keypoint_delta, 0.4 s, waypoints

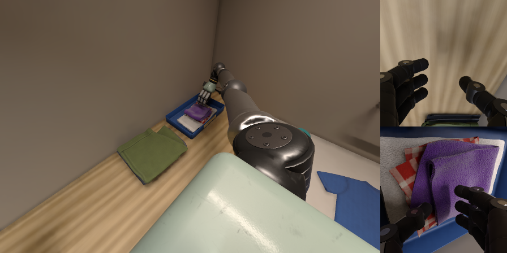R 94 551 716, -38 87 -33, -52 -49 -70, 31, tips 0 -25 145, 23 23 147, 0 23 147, -23 23 146. L -510 488 -64, 13 97 20, -74 -4 67, 43, tips 0 31 145, 23 -29 147, 0 -30 146, -23 -29 146. Base. Head -48 48. Camera 1395, 0 74 67, 100 0 0

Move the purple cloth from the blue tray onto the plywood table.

R500524498497497497502502503t500500500i500500500m500500500r500500500 L500500500503500497497500503t500501500i500500500m500500500r500500500 B500500500
